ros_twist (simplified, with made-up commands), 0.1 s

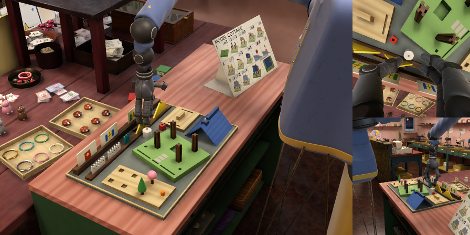R 684 -37 109, -2 1 -100, -13 99 1, 42, tips 0 -33 176, 15 32 178, -15 31 178. Camera 95 1303 1107, 27 -78 -57, -94 -33 0

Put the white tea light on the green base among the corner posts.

twist: {linear: {x: 0.015, y: -0.021, z: -0.063}, angular: {x: -0.05, y: -0.04, z: -0.16}}
gripper: {position: 0.042}
thumb: {thumb_x: 0.000, thumb_y: 0.000, thumb_z: 0.000}
index: {index_x: 0.000, index_y: 0.000, index_z: 0.000}
middle: {middle_x: 0.000, middle_y: 0.000, middle_z: 0.000}
